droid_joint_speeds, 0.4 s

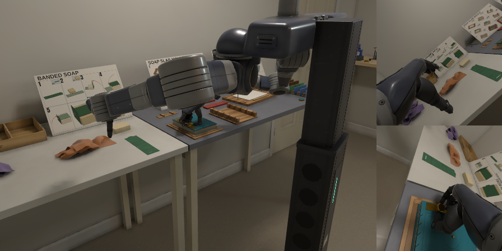R joints 54 54 -90 93 67 -54 -21, 491 -111 34, 3 3 -100, 57 82 4, 15, tips 18 26 107, 17 68 108, 6 43 74, -10 39 65, -21 39 59. L joints 98 98 -109 100 0 29 83, 472 362 223, 47 -28 -84, -72 43 -55, 96, tips 15 12 123, 21 -106 124, 4 -106 125, -13 -107 122, -28 -104 102. Torso joints 633. Base. Camera -331 941 583, 58 -73 -38, -79 -62 -2

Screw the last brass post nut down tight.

[-0.53, 0.23, 0.32, -0.84, 1.14, -0.76, -2.02, 0.84, 0.000, 0.000, 0.000, 0.000, 0.000, 0.000, 0.000, 0.000, 0.000, 0.000, 0.002, 0.001, 0.000, 0.000, 0.000, 0.00, 0.00, 0.00, 0.00, 0.00, 0.00, 0.00, 0.00, 0.000, 0.000, 0.000, 0.000, 0.000, 0.000, 0.000, 0.000, 0.000, 0.000, 0.000, 0.000, 0.000, 0.000, 0.000, 0.000, 0.000, 0.000, 0.000]
